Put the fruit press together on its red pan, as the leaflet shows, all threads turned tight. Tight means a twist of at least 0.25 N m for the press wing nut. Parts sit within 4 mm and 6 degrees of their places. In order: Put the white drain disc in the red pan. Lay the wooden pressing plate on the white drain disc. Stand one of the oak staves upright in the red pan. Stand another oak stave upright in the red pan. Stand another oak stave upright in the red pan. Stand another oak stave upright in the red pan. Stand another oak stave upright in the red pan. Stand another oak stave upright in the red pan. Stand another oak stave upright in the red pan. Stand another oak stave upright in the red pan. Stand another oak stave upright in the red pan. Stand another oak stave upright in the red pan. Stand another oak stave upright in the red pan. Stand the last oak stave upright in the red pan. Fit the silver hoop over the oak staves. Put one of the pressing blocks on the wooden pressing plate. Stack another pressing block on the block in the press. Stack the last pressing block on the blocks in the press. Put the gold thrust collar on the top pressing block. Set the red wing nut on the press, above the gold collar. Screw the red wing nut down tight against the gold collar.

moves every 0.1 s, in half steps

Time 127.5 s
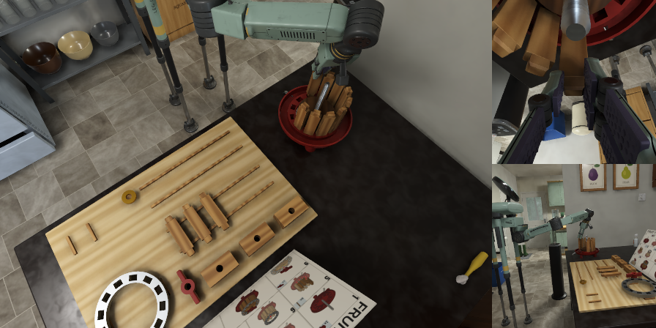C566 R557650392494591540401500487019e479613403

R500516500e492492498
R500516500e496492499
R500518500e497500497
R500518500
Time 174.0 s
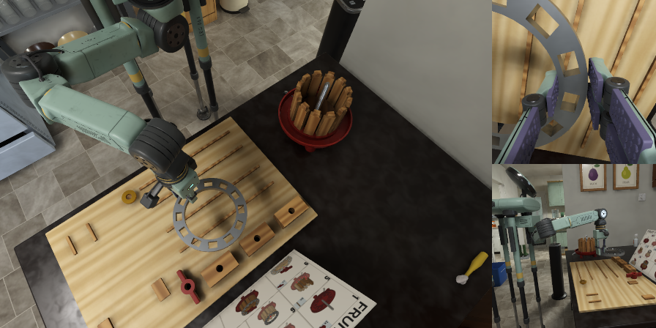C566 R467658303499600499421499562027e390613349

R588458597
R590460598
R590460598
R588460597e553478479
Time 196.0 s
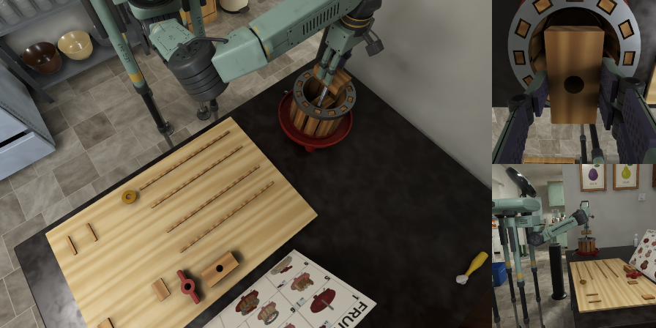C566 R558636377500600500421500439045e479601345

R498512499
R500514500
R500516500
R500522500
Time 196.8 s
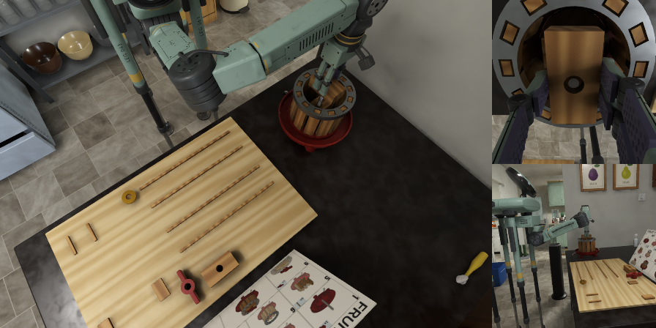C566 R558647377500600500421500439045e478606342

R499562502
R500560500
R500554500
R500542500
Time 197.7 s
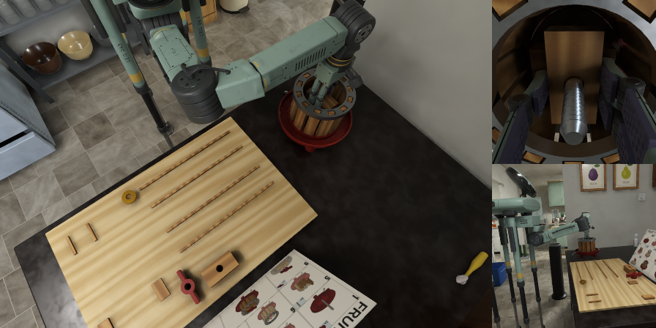C566 R558662377500600500421500439045e477613339

R500500500500500500509
hold
hold
hold
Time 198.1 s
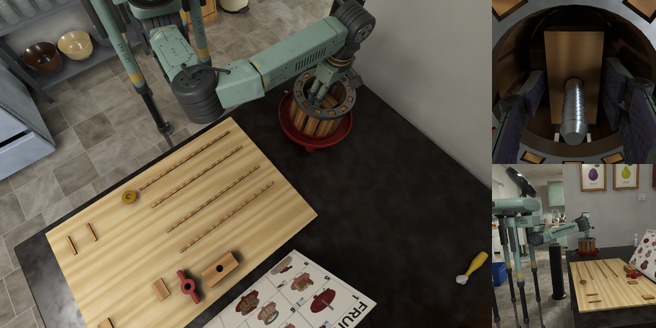C566 R558662377500600500421500439056e477613339

hold
hold
hold
hold
hold
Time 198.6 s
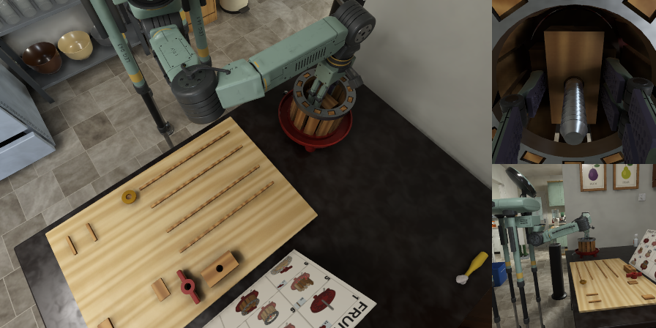C566 R558662377500600500421500439055e477613339

R500472500500500500507e501494502
R500442500
R499418502
R495412495500498500500
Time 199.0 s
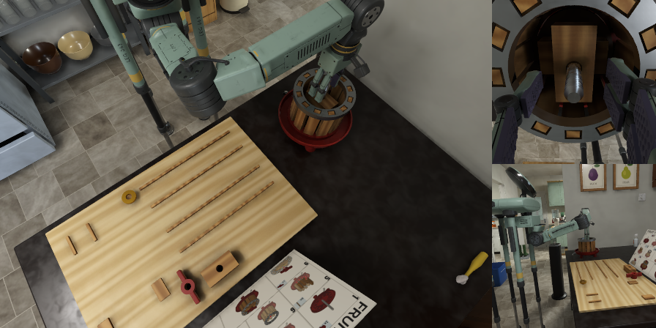C566 R558649377500600501421500439062e477609341

R479420468500488500500
R461436436500478500500
R445454409500468500500
R436470397500462500500e421490477
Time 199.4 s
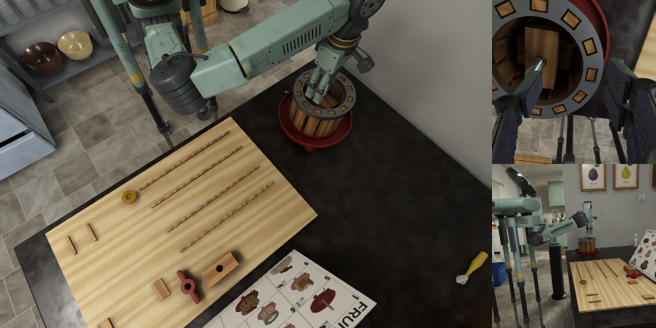C566 R550637363500600501433501426062e469605339

R432486389500458500500e415494478
R432496389499458502500e418502481
R432510389499458502500e419502485
R434518390498458501500e422508488
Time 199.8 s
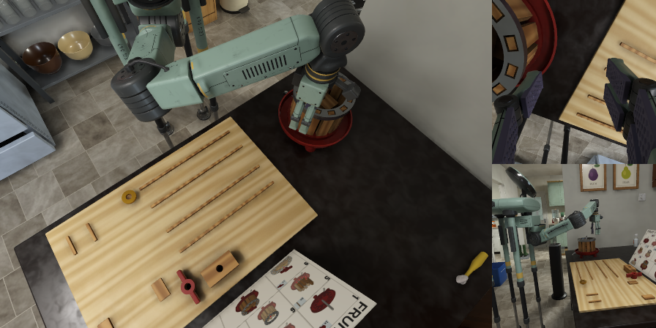C566 R536637340500600501458501409062e452605335

R432528389498458499500e426514489
R433534392500460500500e429510494
R433540392500460500500e435514496
R433540392498458501500e445520496
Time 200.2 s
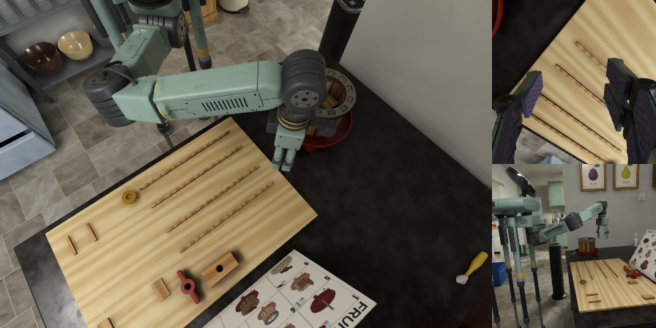C566 R522644318500600501485501401062e438607334

R433542392498458499500e451512500
R435538394498460499500e456510501
R435538394498460499500
R436540395500458500500
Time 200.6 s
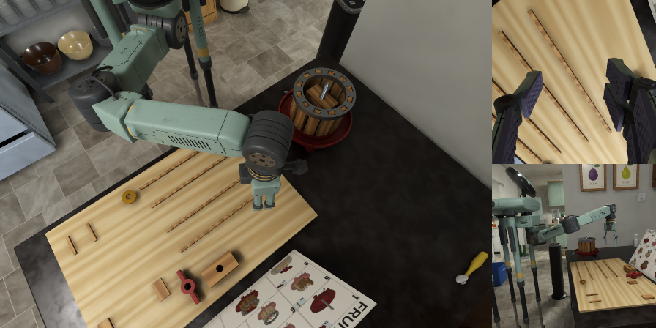C566 R508652296500600500514500401062e429611333

R435542392499458502500
R435542394498458501500
R435540394498460499500
R436540395498460499500
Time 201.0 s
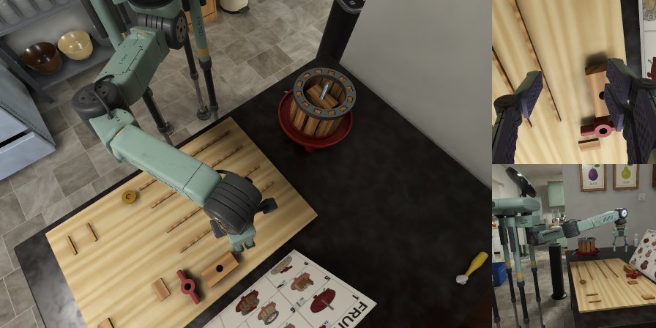C566 R496660277500600501539501408062e427617332

R438544397498462499500
R446548407498464499500
R463556437498474501500
R483556469
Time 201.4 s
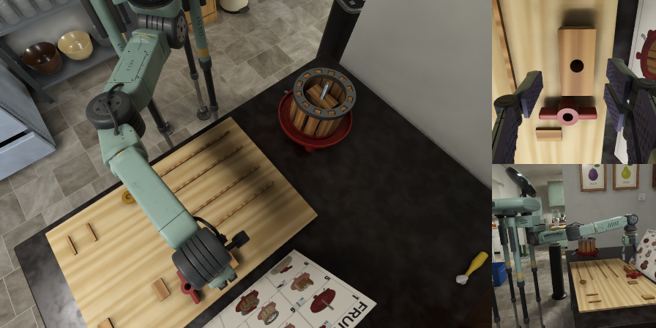C566 R484671259500600501560501420062e432623330

R498538491496496501500
hold
hold
hold
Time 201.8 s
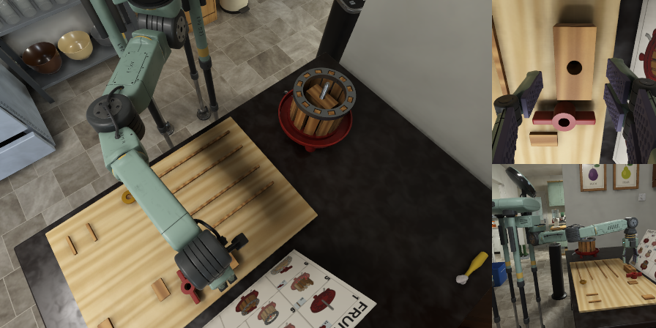C566 R484675258500600500561500421062e431625330

hold
R500516500
R501534498
R501548498502502501500
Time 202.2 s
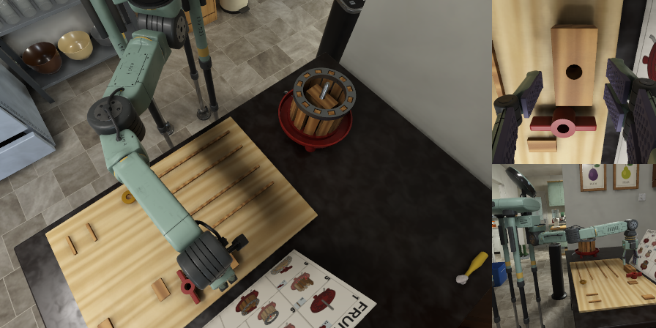C566 R484678258500600500561500421062e430627330

R500546500
R499538502
R500524500
R500512500
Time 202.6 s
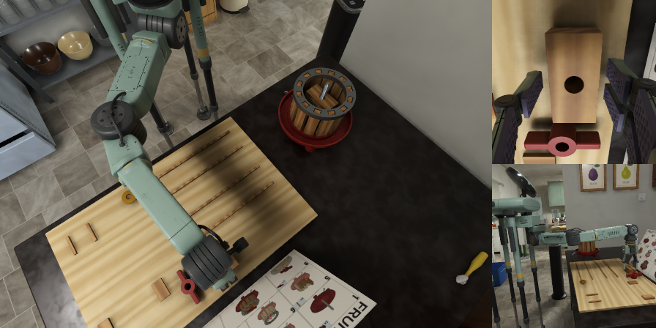C566 R484686258500600500560501420062e430630330

hold
R500500500
hold
R500500500500498500460
R500500500500498500460
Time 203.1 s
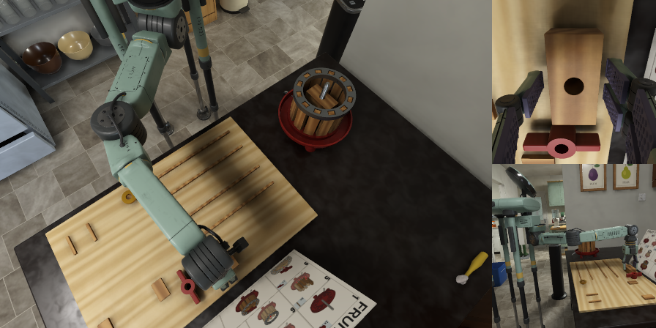C566 R484686258500600500561500421057e430631330

R500500500500500500460
R500500500500502500460
R500500500500500500460
R500500500500500500490
